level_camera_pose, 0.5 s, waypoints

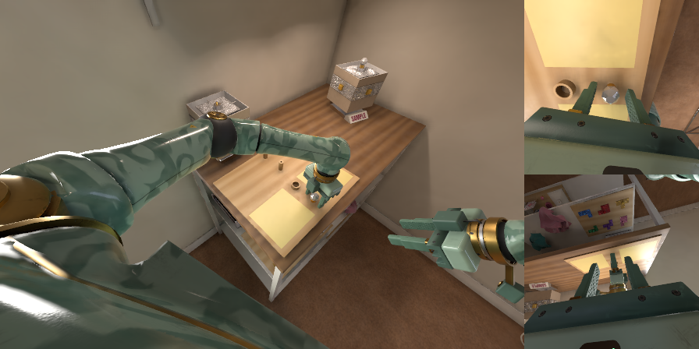R 308 405 168, -39 81 43, -75 -1 -66, 46. L 177 543 345, -1 100 0, 50 1 -86, 52. Base. Camera 572, 0 77 63, 100 0 0
R577601292461581543425499434046 L544636336499600500550501414052 B500500500

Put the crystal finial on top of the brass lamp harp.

L544636336500600500550500414000
